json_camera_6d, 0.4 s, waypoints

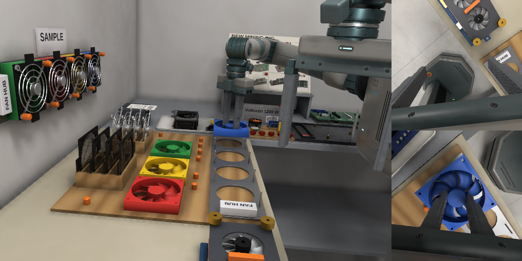R 125 -24 1088, -6 95 31, 66 27 -70, 39. L 206 29 476, -6 95 30, -83 -21 51, 128. Base. Camera 385, 6 -95 -30
{"right": {"position": [0.125, -0.024, 1.088], "rotation": [0.749, -0.157, 0.644, 0.660, 0.270, -0.701], "gripper": 0.039}, "left": {"position": [0.206, 0.029, 0.476], "rotation": [-0.551, 0.220, -0.805, -0.832, -0.214, 0.511], "gripper": 0.128}, "base": [0.000, 0.000, 0.000]}

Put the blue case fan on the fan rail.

{"right": {"position": [0.124, -0.012, 1.092], "rotation": [0.749, -0.157, 0.644, 0.660, 0.270, -0.701], "gripper": 0.029}, "left": {"position": [0.206, 0.029, 0.476], "rotation": [-0.551, 0.221, -0.805, -0.832, -0.214, 0.511], "gripper": 0.128}, "base": [0.000, 0.000, 0.000]}
